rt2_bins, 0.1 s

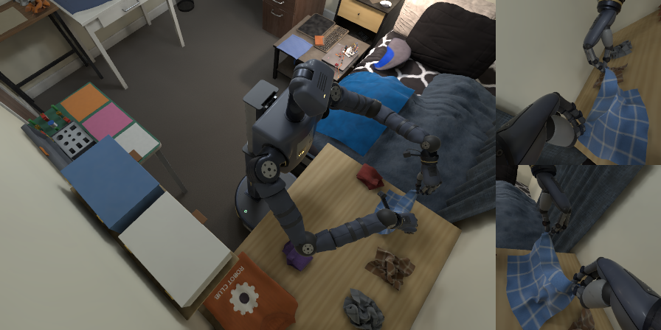R 625 37 157, 15 14 -98, 73 65 21, 0, tips 20 50 121, 25 61 126, 5 50 122, -13 52 122, -28 53 109. L 626 230 157, 15 -14 -98, -69 69 -21, 0, tips 16 -42 122, 22 -56 126, 4 -55 125, -13 -50 122, -27 -52 109. Base. Camera 301 -566 1310, -29 33 -90, 79 62 -3

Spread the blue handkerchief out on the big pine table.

0 133 128 124 128 128 128 255 128 128 128 128 128 128 128 128 128 128 128 128 128 128 128 133 128 123 128 128 128 254 128 128 128 128 128 128 128 128 128 128 128 128 128 128 128 128 128 128
